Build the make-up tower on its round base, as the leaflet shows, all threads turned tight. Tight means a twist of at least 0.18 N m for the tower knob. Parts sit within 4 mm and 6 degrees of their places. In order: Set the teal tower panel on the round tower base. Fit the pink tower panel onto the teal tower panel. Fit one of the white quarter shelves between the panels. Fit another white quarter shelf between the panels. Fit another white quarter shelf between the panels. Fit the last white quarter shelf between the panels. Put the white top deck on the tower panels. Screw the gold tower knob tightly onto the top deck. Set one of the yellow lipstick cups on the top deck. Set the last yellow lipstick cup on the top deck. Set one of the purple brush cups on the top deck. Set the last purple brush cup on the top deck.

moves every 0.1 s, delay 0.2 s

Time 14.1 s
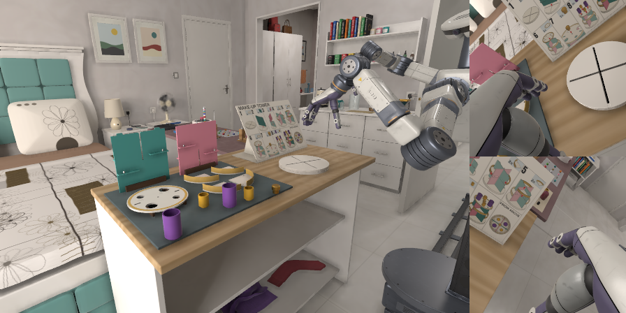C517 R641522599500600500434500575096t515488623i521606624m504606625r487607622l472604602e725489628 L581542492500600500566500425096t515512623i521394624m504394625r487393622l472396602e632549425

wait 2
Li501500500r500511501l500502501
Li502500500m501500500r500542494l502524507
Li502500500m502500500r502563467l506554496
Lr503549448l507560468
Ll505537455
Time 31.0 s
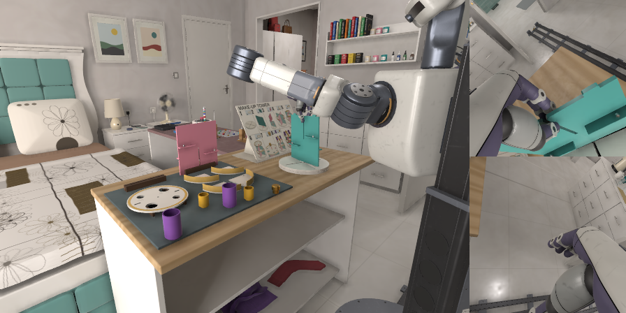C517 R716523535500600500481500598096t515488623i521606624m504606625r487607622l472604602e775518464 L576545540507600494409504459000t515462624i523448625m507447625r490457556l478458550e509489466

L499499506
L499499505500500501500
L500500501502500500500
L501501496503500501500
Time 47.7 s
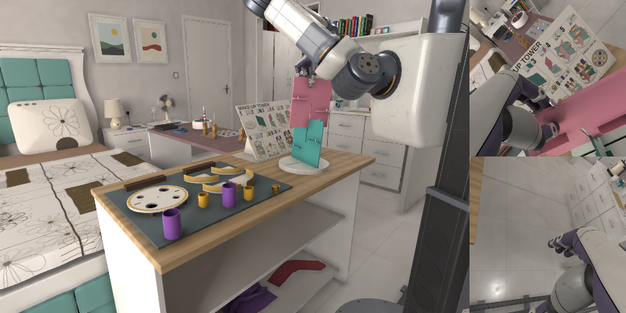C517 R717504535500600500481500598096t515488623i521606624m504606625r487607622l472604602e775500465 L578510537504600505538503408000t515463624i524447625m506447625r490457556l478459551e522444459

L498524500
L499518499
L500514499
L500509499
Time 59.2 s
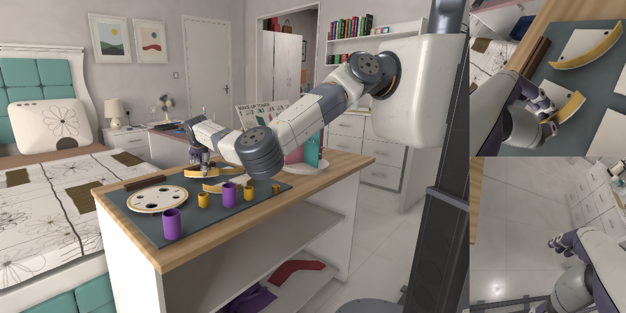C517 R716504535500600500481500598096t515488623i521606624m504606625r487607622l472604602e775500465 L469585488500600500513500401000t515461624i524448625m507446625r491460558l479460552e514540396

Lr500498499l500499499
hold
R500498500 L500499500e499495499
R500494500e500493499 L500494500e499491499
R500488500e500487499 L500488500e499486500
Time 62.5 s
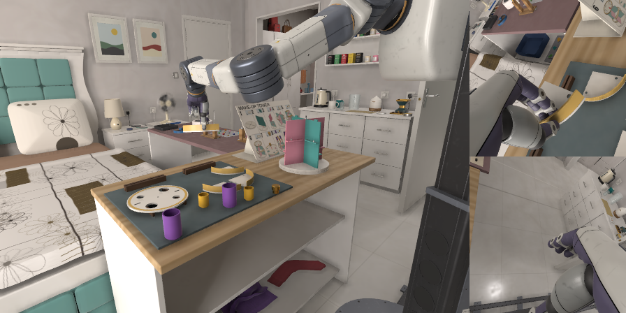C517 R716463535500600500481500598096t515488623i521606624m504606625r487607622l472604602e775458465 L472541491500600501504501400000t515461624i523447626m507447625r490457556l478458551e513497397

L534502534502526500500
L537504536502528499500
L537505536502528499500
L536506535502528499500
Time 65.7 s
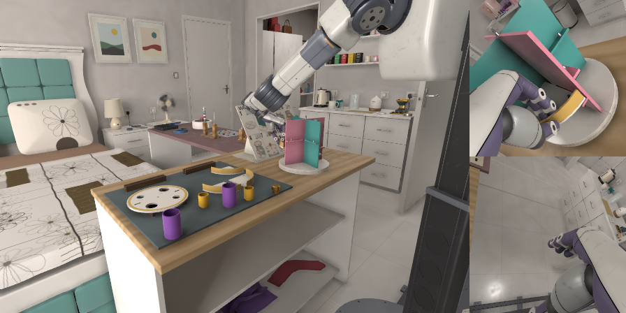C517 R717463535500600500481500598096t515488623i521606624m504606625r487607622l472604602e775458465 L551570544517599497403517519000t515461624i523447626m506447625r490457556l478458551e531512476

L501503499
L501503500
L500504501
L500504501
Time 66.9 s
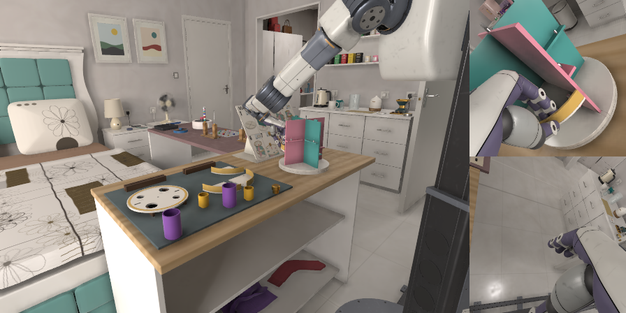C517 R716463535500600500481500598096t515488623i521606624m504606625r487607622l472604602e775458465 L552573543517599497403517519000t516461624i523447626m507447625r490457556l478458551e533513476

Lt500499500i500501500m500501500
Lt500502500i500498500m500498500
Lt500504500i500496500m500496500
Lt500509500i500489500m500490500r500501502l500501501
Lt500511500i500488500m500489500r500501504l500501504
Lt500506500i500492500m500493500r500501503l500501503
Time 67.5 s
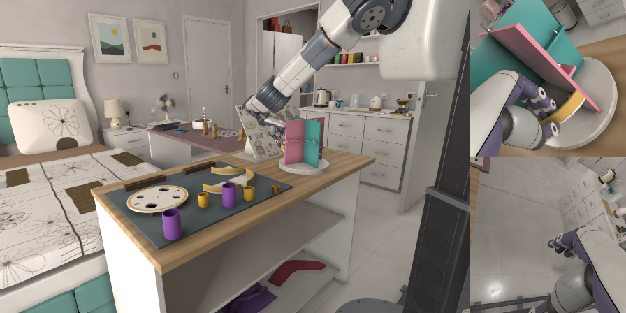C517 R716463535500600500481500598096t515488623i521606624m504606625r487607622l472604602e775458465 L552573543517599497403517519003t515463624i524445626m507444625r490457556l478458551e533513476

Lr500501506l501501505
Ll500500503
Lr500501505l500500503
L499496500r500500502
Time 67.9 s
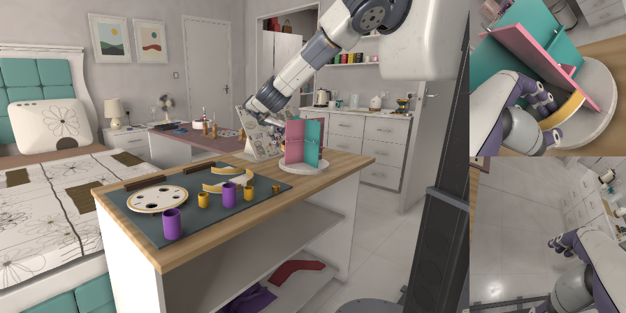C517 R716463535500600500481500598096t515488623i521606624m504606625r487607622l472604602e775458465 L552573543517599497403517519023t515472624i524434626m507435625r490459561l478460555e533513476

L499486500r500500502l500500502
L492479503l501500501
L478479509
L467482509500495500500l501501501
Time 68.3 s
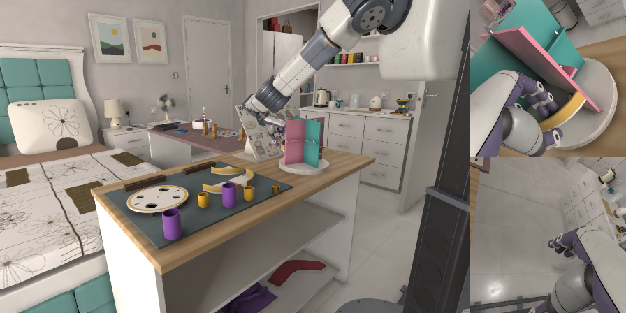C517 R716463535500600500481500598096t515488623i521606624m504606625r487607622l472604602e775458465 L552571543517599497403517519023t515472624i524434626m507435625r490460565l478460558e532513475

L465482499500484501500
L467486486500474502500e469504455
L467492476500468503500
L466499472499466503500
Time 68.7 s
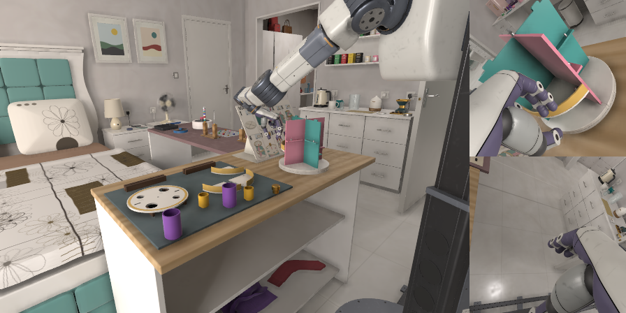C517 R717463535500600500481500598096t515488623i521606624m504606625r487607622l472604602e775458465 L541563546517599499402517510023t515472624i524434626m507435625r490460566l479461559e528509475

L466503472499466503500
L467505474499466503500
L468507475499466503500
L468508475498466502500
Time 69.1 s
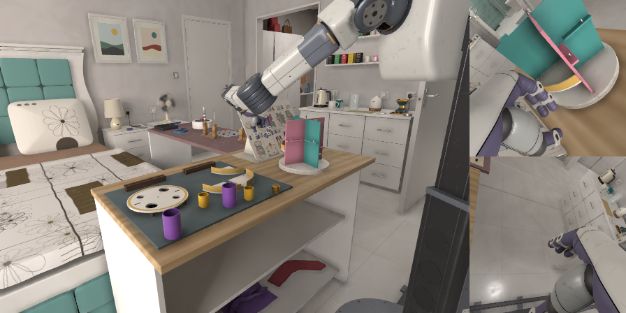C517 R716463534500600500481500598096t515488623i521606624m504606625r487607622l472604602e775458465 L527561536511599504407512465023t515472624i524434626m507435625r490460566l479461560e516511451

L467509474498466502500
L467510474498466502500
L468512474497466502500
L469515476497466502500
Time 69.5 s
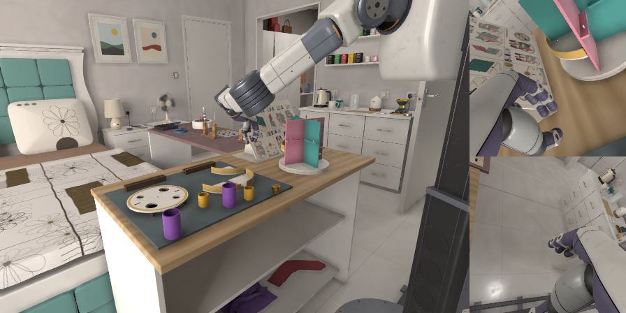C517 R717463535500600500481500598096t515488623i521606624m504606625r487607622l472604602e775458465 L514564526506600506433508426023t515472624i524434626m507435625r490460566l479461560e512509429

L470519478497466501500
L474521481497468501500
L480523485497472501500
L487522490498477501500
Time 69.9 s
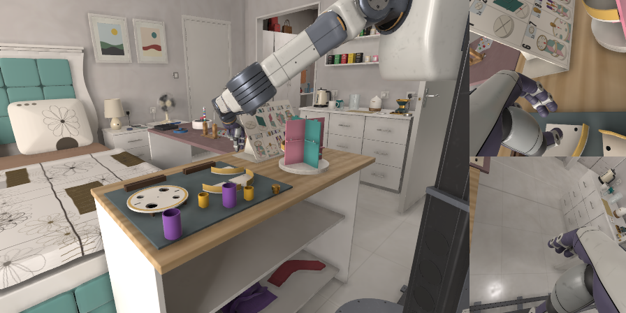C517 R717463535500600500481500598096t515488623i521606624m504606625r487607622l472604602e775458465 L501570516501600503474503404023t515472624i524434626m507435625r490460566l479461560e511505415

L493519495499482500500
L497514497499487500500
L499508499
hold
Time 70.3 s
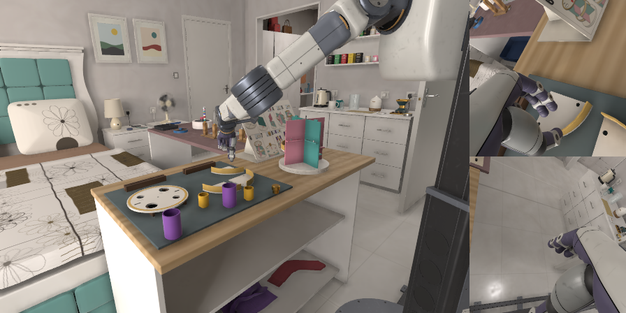C517 R716463534500600500481500598096t515488623i521606624m504606625r487607622l472604602e775458465 L495579511500600501507501400023t515472624i524434626m507435625r490460566l479461560e514508410

hold
hold
L500506500
L500513500
L500520500
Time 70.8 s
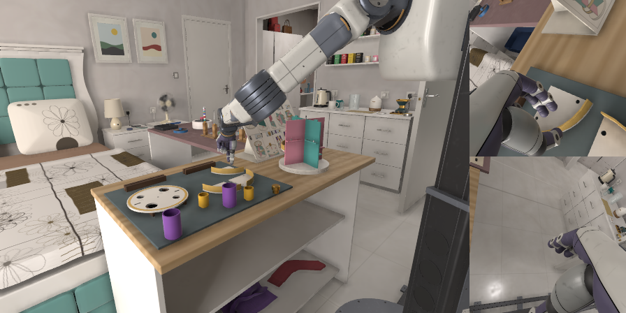C517 R716463535500600500481500598096t515488623i521606624m504606625r487607622l472604602e775458465 L494581511500600500513500401023t515472624i524434626m507435625r490460566l479461560e515510410

L500522500
L500519500
L500514500
L500509501
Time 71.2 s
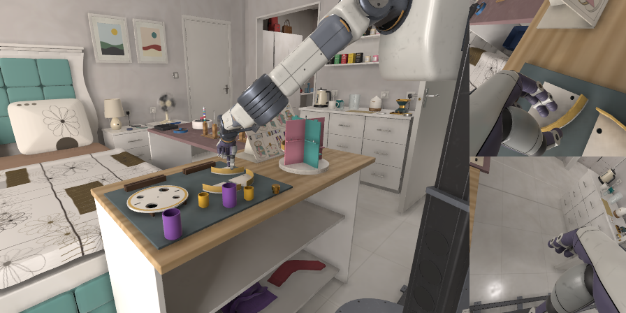C517 R716463535500600500481500598096t515488623i521606624m504606625r487607622l472604602e775458465 L494587511500600500513500401023t515472624i524434626m507435625r490460566l479461560e517513412

L500505500
hold
L500501500
Lt500496500i500506499m500505500
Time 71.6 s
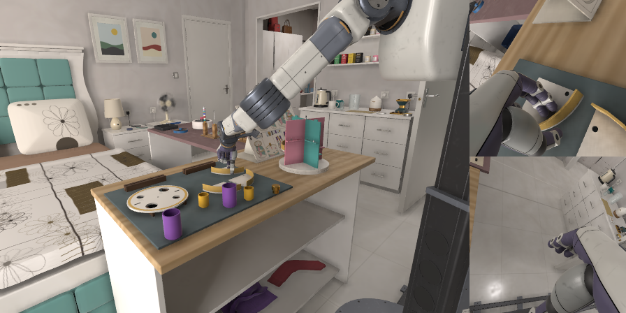C517 R716463535500600500481500598096t515488623i521606624m504606625r487607622l472604602e775458465 L494592511500600500513500401023t515472624i524434626m507435625r490460566l479461560e519515414

hold
Lt500496500i500506500m500505500
Lt499496500i500504500m500505500
Li500504500m500505500
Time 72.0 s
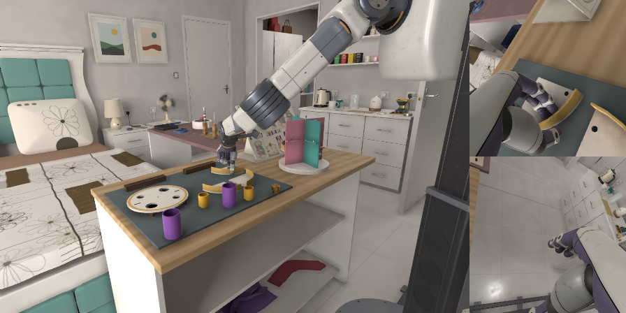C517 R716463535500600500481500598096t515488623i521606624m504606625r487607622l472604602e775458465 L494592511500600500513500401015t516469624i524439625m507439625r490460566l479461560e519515414

Lt500496500i500505500m500505500
Lt500496500i500505500m500505500
Lt500496500i500505500m500505500
Lt500496500i500504500
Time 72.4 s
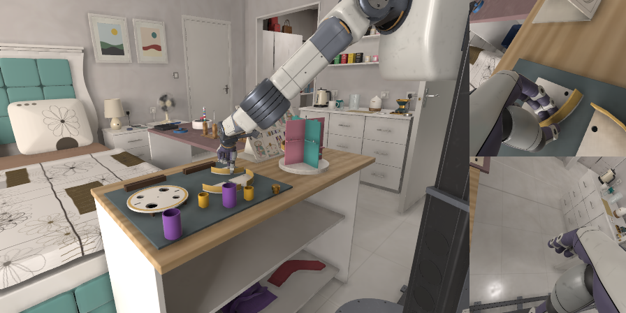C517 R716463535500600500481500598096t515488623i521606624m504606625r487607622l472604602e775458465 L494592511500600500513500401005t515464624i524444625m507445625r490460566l479461560e519515414

Lt500496499i499502499m499502499
Lt501489496i498504498m499504497r500500497l500500498
Lt502482492i498507496m499508495
Lr500500497l501500497
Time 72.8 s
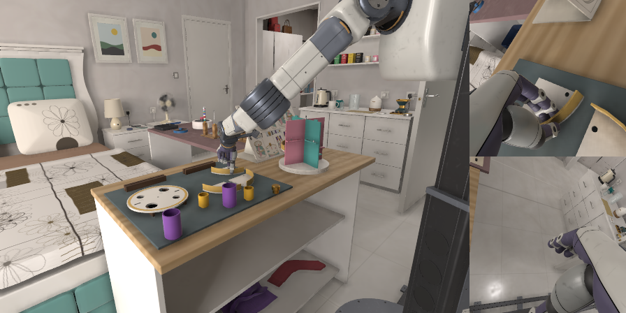C517 R717463535500600500481500598096t515488623i521606624m504606625r487607622l472604602e775458465 L494592511500600500513500401001t515463625i524447626m506447626r490460566l479461559e519515414

L500497500t502483494i498509497m499509496r500500497
L500494500t502483494r500500497l501499497
L500490500r500500497
L500487500r500500497l500500498
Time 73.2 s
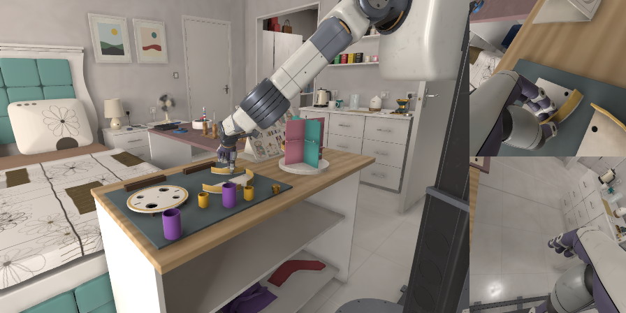C517 R716463535500600500481500598096t515488623i521606624m504606625r487607622l472604602e775458465 L494591511500600500513500401000t515461624i523448625m506448625r490460562l479461556e519515414

L500483500l500500498
L500483500m500509495r500499497l500500498
L500489500
hold
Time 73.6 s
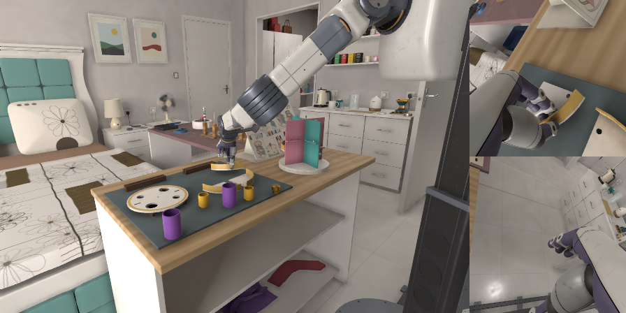C517 R716463535500600500481500598096t515488623i521606624m504606625r487607622l472604602e775458465 L494586511500600500513500401000t515461624i523448626m506448626r491460559l479460553e517513412

Lr499499499l500499499
hold
hold
Lr500499499l500499499e495494501
Le485481503
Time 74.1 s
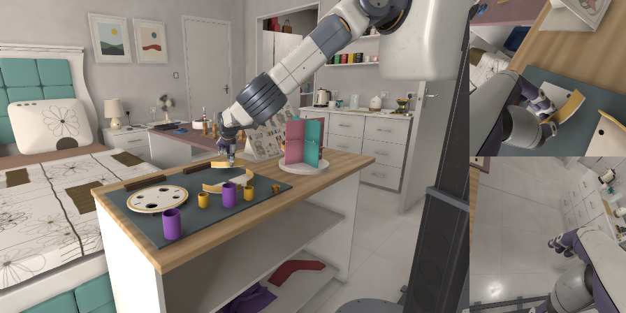C517 R716463535500600500481500598096t515488623i521606624m504606625r487607622l472604602e775458465 L494584511500600500513500401000t515461624i523448626m507448626r490458557l479459551e516511411

Le478471505
Le476468508
Le479470510
Le482472511
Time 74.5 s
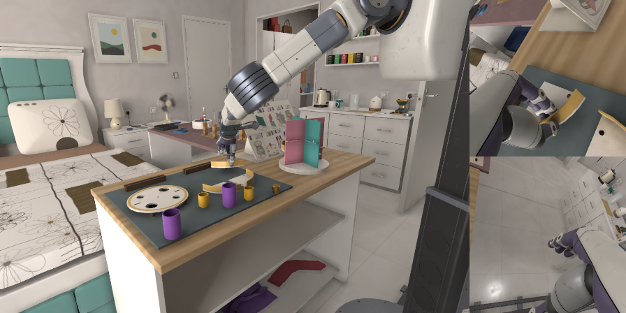C517 R716463535500600500481500598096t515488623i521606624m504606625r487607622l472604602e775458465 L494584511500600500513500401000t515461624i523448626m507448626r490458556l478458551e511505412

Le485474512
Le488477512
Le490480512
Le491481512
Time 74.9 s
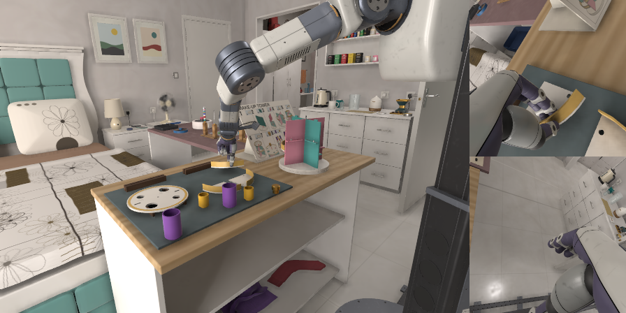C517 R716463535500600500481500598096t515488623i521606624m504606625r487607622l472604602e775459465 L495584511500600500513500401000t515461624i523448626m507448626r490458556l478458551e504494417

Le492483512
Le494486510
Le495488509
Le496489509
